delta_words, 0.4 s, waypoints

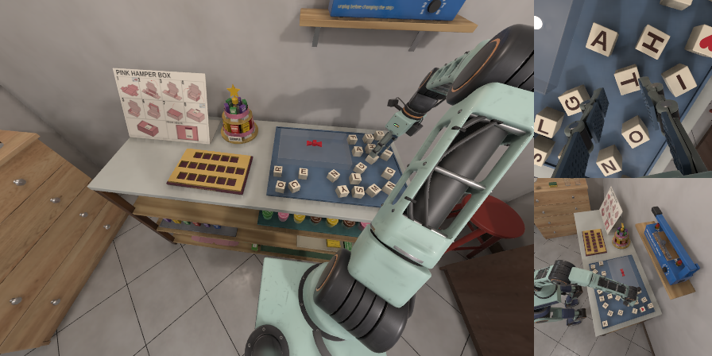R 461 525 525, -6 100 7, 85 1 53, 44. Base. Camera 1431, 0 81 59, 100 0 0

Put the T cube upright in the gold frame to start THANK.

R right 6 down 9 away 10 tipaway 1 ccw 3 B500500500
